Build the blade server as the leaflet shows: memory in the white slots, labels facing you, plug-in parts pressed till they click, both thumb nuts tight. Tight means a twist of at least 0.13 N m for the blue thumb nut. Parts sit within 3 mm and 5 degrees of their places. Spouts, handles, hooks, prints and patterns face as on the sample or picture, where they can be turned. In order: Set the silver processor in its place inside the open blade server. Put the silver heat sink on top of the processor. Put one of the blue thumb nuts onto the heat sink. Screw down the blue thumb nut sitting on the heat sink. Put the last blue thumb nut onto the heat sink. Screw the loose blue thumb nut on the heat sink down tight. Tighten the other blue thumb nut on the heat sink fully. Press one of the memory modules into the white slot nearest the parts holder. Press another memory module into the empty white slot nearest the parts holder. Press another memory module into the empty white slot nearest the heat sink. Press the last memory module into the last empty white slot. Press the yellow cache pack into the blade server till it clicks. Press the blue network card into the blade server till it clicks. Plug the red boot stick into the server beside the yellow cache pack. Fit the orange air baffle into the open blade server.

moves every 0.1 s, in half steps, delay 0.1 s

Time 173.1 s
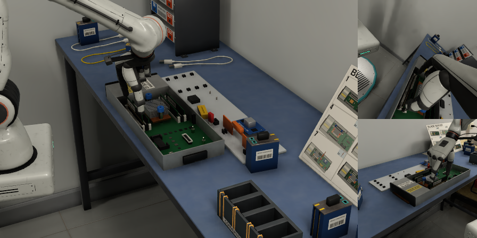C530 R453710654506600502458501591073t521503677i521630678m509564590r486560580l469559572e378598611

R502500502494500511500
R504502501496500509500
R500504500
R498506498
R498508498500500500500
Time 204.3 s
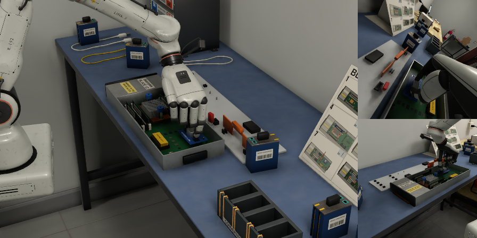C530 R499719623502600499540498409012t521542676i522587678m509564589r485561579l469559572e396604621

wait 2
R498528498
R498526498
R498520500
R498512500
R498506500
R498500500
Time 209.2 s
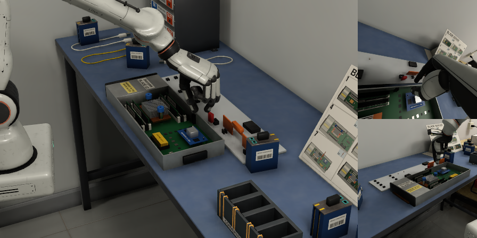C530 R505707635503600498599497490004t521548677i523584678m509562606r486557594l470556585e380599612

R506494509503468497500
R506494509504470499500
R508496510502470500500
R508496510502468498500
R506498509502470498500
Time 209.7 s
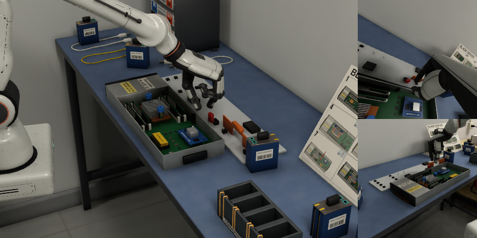C530 R507707639504600500598496521004t521548677i523584678m509562606r486557594l470556585e381599611

R504498509502470500500
R505498513502466500500
R506500511502468500500
R506504509502474500500
R503506505504484499500
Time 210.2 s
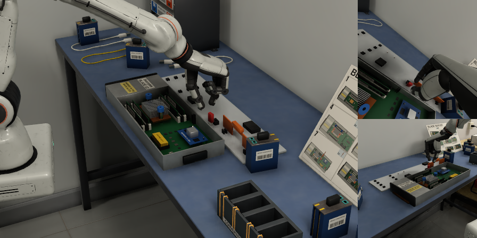C530 R509707642505600501587495548004t521548677i523584678m509562606r486557594l470556585e386600611

R501506504502490500500
R498504502
hold
hold
R498498498
hold
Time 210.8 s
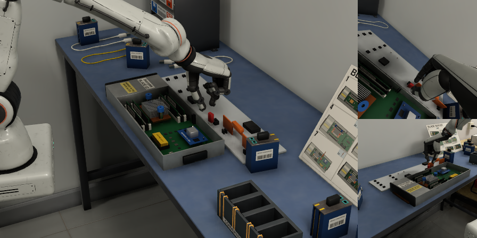C530 R510708643505600502584495554004t521548677i523584678m509562606r486557594l470556585e389601611

R498498498
R496498499
hold
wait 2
R502500502
R505506503
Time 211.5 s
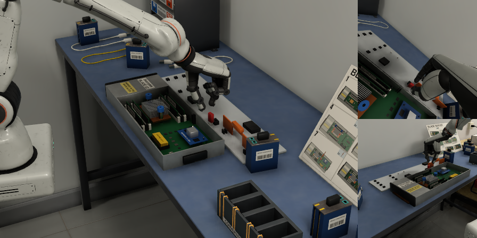C530 R509708643505600502584495554004t521548677i523584678m509562606r486557594l470556585e389601611

R507514505
R508522507500502500500
R508526507
R507528505
R504526501
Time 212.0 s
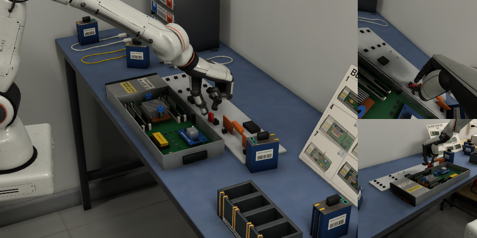C530 R512715645504600502585495553004t521548677i523584678m509562606r486557594l470556585e394602612

R500522500
R498514498
R498508498
hold
hold
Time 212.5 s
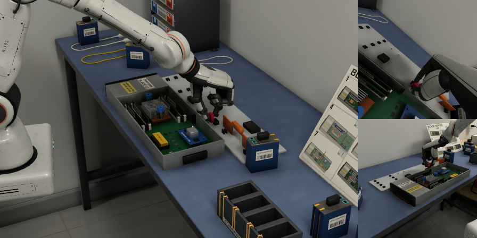C530 R512719645505600502584495553004t521548677i523584678m509562606r486557594l470556585e396603612

hold
Rt500507500i500497501
hold
Rt500506500i500495500
Rt500501499
Rt501508497i501491497m500500498r500500498l500500499
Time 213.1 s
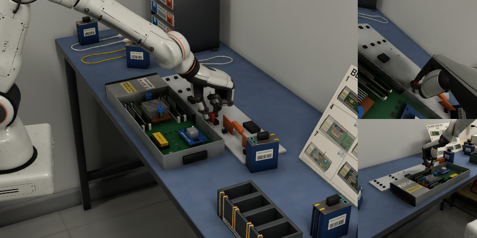C530 R512718645505600502585495553000t521553677i522582679m509562606r486557594l470556585e396603612

Rt502516494i503484494m500499495r500500496l501500496
Rt502521492i503480492r500500496
Rt502521493m500500495r500500496l501501496
Rt502520493i503481493m500500495r500500496l501501496
Rr500500496
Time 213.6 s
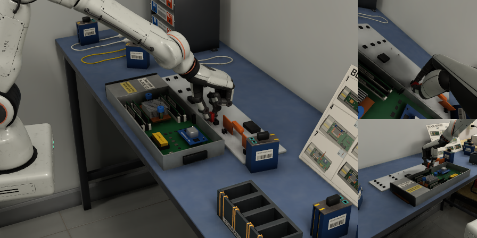C530 R512718645505600502585495553000t521554676i523580678m509562600r486557589l470556580e396603612

Rm500500496r500501496l500501497
Rm500500496r499501496l500501497
hold
R498494500m500500496r499501496l500501497
R498486500
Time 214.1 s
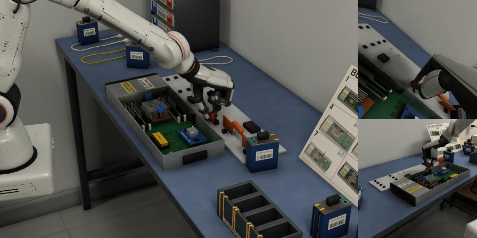C530 R512718645505600502585495553000t521554676i523580678m509562593r486558582l469558575e396603612

R498474498m500501497r500502498l500501498
R498462498
R494454493m500502498r500502499
R488452484502502502500
R476458466500504502500
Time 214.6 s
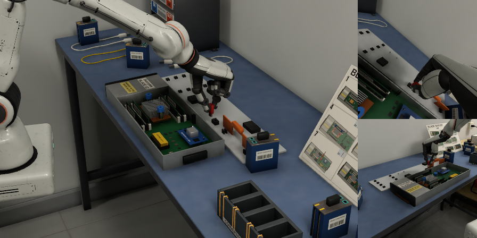C530 R512710644505600502585494553000t521554676i523580678m509564590r486560580l469559573e392602611

R464470448500506500500
R453484432500508500500
R444494418500510500500
R440500411498510500500
R440502411498510502500
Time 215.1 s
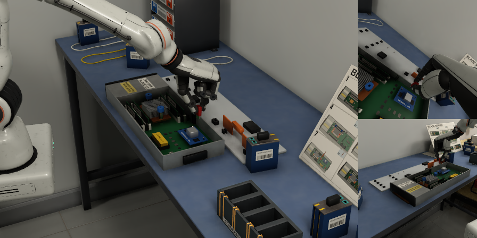C530 R501704627506600503588493546000t521554676i523580678m509564589r486560580l469559573e379598608

R440504411498510502500
R440504413498510502500
R449510423498508502500
R457520435498506502500
R470528455498504502500
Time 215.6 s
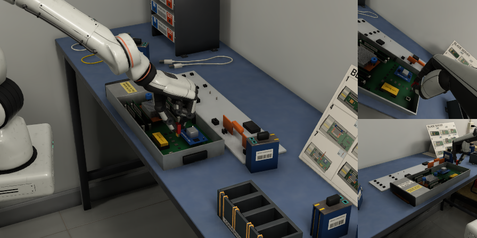C530 R486706605506600503592493538000t521554676i523580678m509564589r486560580l469559573e365597609

R482532475
R491530488497502503500
R497524495
R498514498
R500504500500500500500
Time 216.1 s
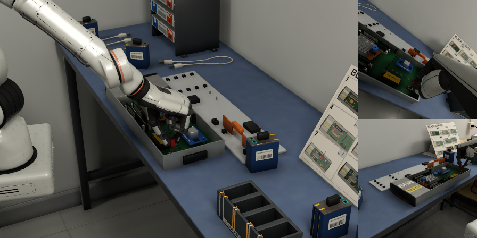C530 R482713600505600502593495537000t521554676i523580678m509564589r486560580l469559573e366597608

R500498500
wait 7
R500500500
hold
hold
hold
hold
R498500500
R498502500
R498502500
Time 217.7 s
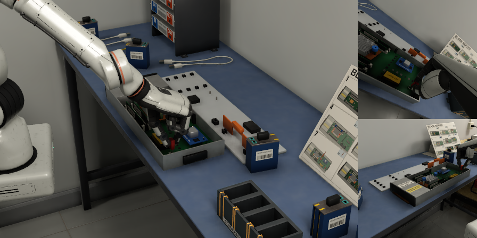C530 R483714600505600502593494537000t521554676i523580678m509564589r486560580l469559573e366597608

R498504500
R498506500
R500508500
R500508500
R498506500
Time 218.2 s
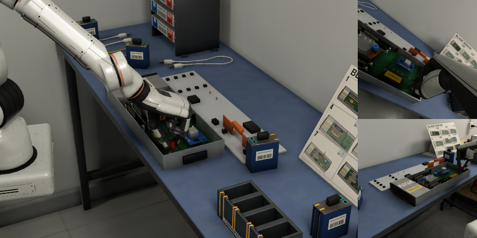C530 R483716600505600502593494537000t521554676i523580678m509564589r486560580l469559573e368597608

R498504498
R498504498
hold
R498504500
hold
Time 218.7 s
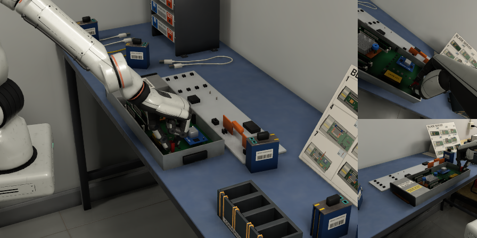C530 R483716600506600502593494537000t521554676i523580678m509564589r486560580l469559573e368597608

hold
hold
R496504499
hold
R498504498
R500504498
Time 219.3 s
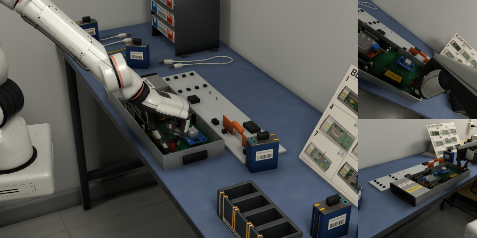C530 R482716600506600502593494537000t521554676i523580678m509564589r486560580l469559573e368597608

hold
R500504500
hold
R500504502
hold
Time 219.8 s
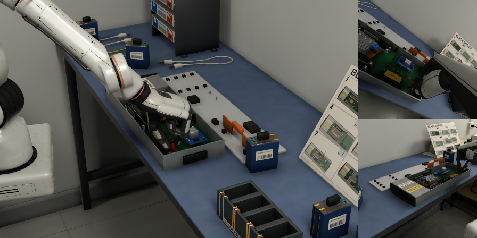C530 R483716600505600502593494537000t521554676i523580678m509564589r486560580l469559573e368597608

R498504502
Rt503519494r499501499
R496504501
R496504501
R496504501
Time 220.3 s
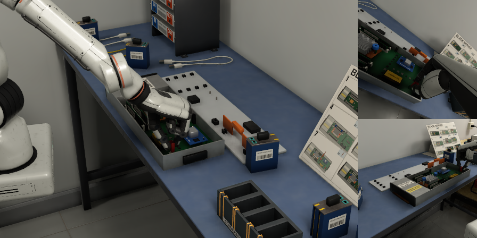C530 R483716600506600502593494537000t521554676i523580678m509564589r485561580l469559573e368597608

R496504499
hold
R498504498
hold
R500504500
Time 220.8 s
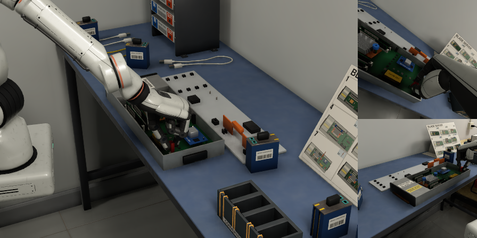C530 R482716600506600502593494537000t521554676i523580678m509564589r485561580l469559573e367597608

hold
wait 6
R498506500
R498508500
R498514500
R496520499
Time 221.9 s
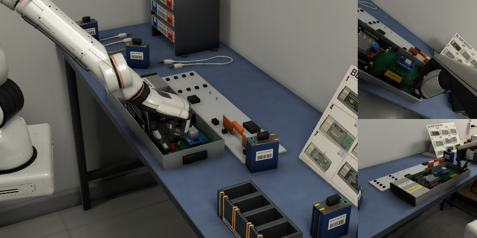C530 R483716600506600502593494537000t521554676i523580678m509564589r485561580l469559573e368597608

R496522499
R496524499
R496526499
R496526501
hold
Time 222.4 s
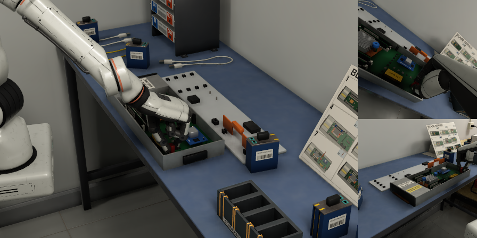C530 R482718600506600502593494537000t521554676i523579678m509564589r485561580l469559573e369597607

hold
R498514500
R498508500
R498502502
R500498502
hold
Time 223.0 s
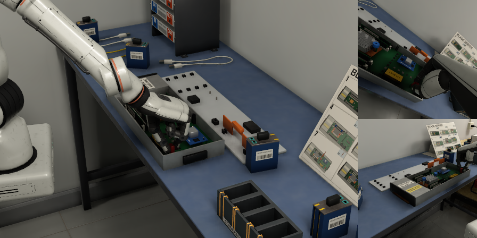C530 R482718600506600502593494537000t521554676i523580678m509564589r485561580l469559573e369598607

R498498500
Rt502521493
hold
Rt502515495i503486495
Rt501505499i501495499
Rt500499500i500501500
Rt500499500
Rt500498499i499501499
Rt500498500i499502500
Rt500497500i499503500
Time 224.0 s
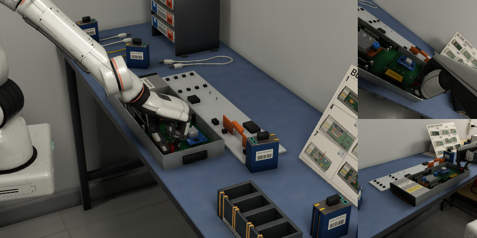C530 R482718600505600502593494537000t520551677i523582678m509564589r485561580l469559573e369598607

hold
Rt501498500m500500503r500499502l500499502
Ri500501500m500498509r500497509l500499505
Rm499499506r501499507l500498504
Rm499499509r500499504l501498507
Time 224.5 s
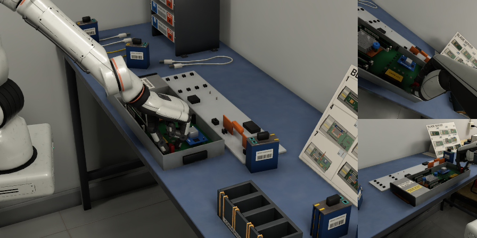C530 R482718600505600502593494537004t521548677i522585678m509563595r485558585l468558576e369598607

Rm500499507r500500503l501499504
Rm500499507l501501504
Rm500500503r500500503l501500502
R500498500t500497500i499502500m500500502r500500503l501500502
R500492500t500492500i499508500r500500503
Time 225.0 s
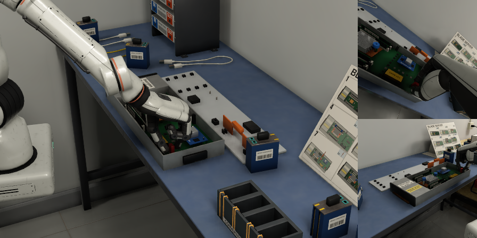C530 R482718600505600502593494537004t521548677i522585678m509562604r486558590l469557582e369598607

R500482500t500487500i499513500r500499502l500499502
R500468502r500499502
R505458503
R522456509l501500500
R541460518l501500500
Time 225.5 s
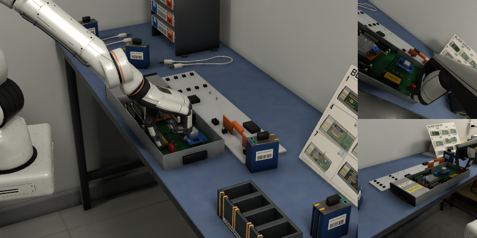C530 R484710601506600502593494537023t521535677i521598678m509562605r486557593l469556585e365597608

R563476527500500502500
R581486536
R591494542
R598494545500500500500
R599496544
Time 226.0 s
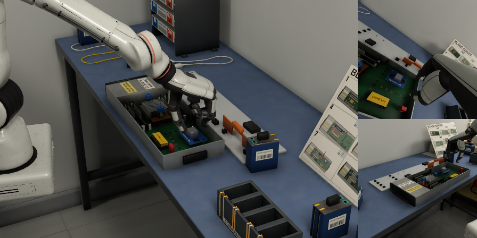C530 R501706608504600501593496537024t521535677i521598678m509562605r486557594l470556585e378598606

R597498543
R584500537
R566500531500500498500
R543500521
R525500513
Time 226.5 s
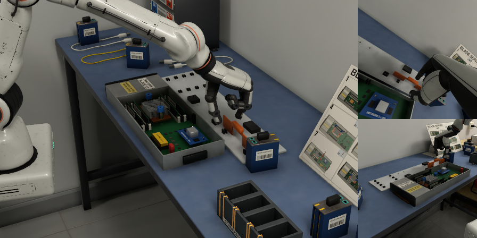C530 R525706619502600500593498537024t521535677i521598678m509562605r486557594l470556585e399604607

R509500504
hold
hold
hold
hold
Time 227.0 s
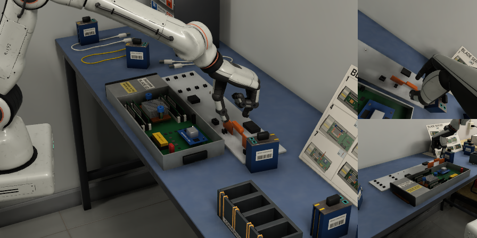C530 R528706621503600501593497537024t521535677i521598678m509562605r486557594l470556585e402605607

hold
R500502500
R502506502502500498500
R504512501
R504518501502500498500
R504524501
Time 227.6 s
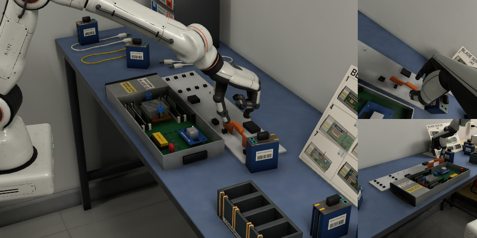C530 R529708621504600501593496537024t521535677i521598678m509562605r486557594l470556585e403606607

R504526501502500498500
R502524502
R500518500
R498512498
R498506498
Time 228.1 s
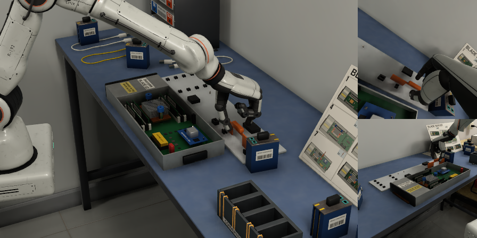C530 R531714621505600502593495537024t521535677i521598678m509562605r486557594l470556585e406607607

hold
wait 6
Rt500505500i500494500
hold
Rt500505500i500494500
Rt500504500i500494500
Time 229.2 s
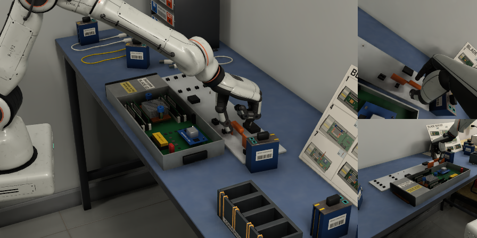C530 R531715621505600502593494537017t521539677i522593678m509561605r486557594l470556585e406607607

Rt500504500i500494500
Rt500504500i500494500
Rt500504500i501493500
Rt500504500i501494500
Rt500505500i501493500
